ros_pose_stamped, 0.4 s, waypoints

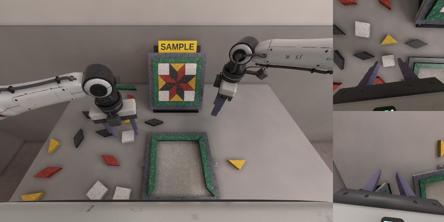R 499 -220 55, 0 0 -100, -93 38 0, 56. L 383 160 44, 0 1 -100, 17 -98 -1, 69. Base. Head 0 53. Camera 144 0 496, 61 0 -79, 0 -100 0
right_pose: {position: {x: 0.4995, y: -0.2202, z: 0.0553}, orientation: {x: -0.559, y: 0.829, z: -0.001, w: 0.001}}
right_gripper: {position: 0.0556}
left_pose: {position: {x: 0.3826, y: 0.1601, z: 0.0439}, orientation: {x: -0.996, y: -0.088, z: -0.003, w: 0.003}}
left_gripper: {position: 0.0686}
base: {forward: 0.0000, left: 0.0000, turn_left: 0.000}
head: {pan: -0.001, tilt: 0.918}

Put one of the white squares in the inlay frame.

right_pose: {position: {x: 0.4986, y: -0.2194, z: 0.0546}, orientation: {x: -0.559, y: 0.829, z: -0.001, w: 0.001}}
left_pose: {position: {x: 0.3826, y: 0.1601, z: 0.0259}, orientation: {x: -0.996, y: -0.085, z: -0.003, w: 0.003}}
head: {pan: -0.002, tilt: 0.916}
